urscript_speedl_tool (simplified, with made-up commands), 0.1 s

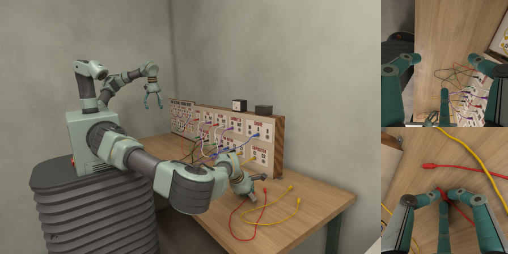R 217 493 785, 45 78 44, -55 63 -55, 17, tips 0 -17 147, 15 7 146, -14 6 146. L -236 179 1363, 2 100 6, 28 -7 96, 94, tips 0 55 146, 48 -28 147, -48 -27 147. Base. Camera 1330, -1 24 97, 100 6 0

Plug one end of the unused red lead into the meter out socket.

right: speedl(in_tool([0.000, 0.000, 0.000, 0.00, 0.00, 0.00]), a=5)
right: rq_move(221)
right: set_thumb([0.000, 0.000, 0.000])
right: set_index([0.000, 0.000, 0.000])
right: set_middle([0.000, 0.000, 0.000])
left: speedl(in_tool([0.000, 0.000, 0.000, 0.00, 0.00, 0.00]), a=5)
left: rq_move(86)
left: set_thumb([0.000, 0.000, 0.000])
left: set_index([0.000, 0.000, 0.000])
left: set_middle([0.000, 0.000, 0.000])
set_base([0.000, 0.000, 0.00])
